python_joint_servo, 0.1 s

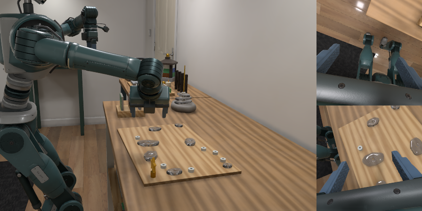R joints 82 97 -95 76 -41 83 -99, 348 -531 131, 25 66 -71, 93 -36 -1, 85. L joints 101 51 -75 131 -69 103 -97, 309 170 250, 0 0 -100, 0 -100 0, 110. Torso joints 412. Base. Camera 19 -1359 387, 39 89 -25, 92 -39 2
right.servo_j([1.435, 1.696, -1.652, 1.319, -0.712, 1.443, -1.721])
right.gripper.move(0.085)
left.servo_j([1.770, 0.885, -1.311, 2.278, -1.198, 1.794, -1.688])
left.gripper.move(0.110)
torso.move(0.412)
base.move(0.000, 0.000, 0.000)

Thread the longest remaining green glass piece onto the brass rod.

right.servo_j([1.428, 1.690, -1.660, 1.320, -0.708, 1.437, -1.733])
right.gripper.move(0.082)
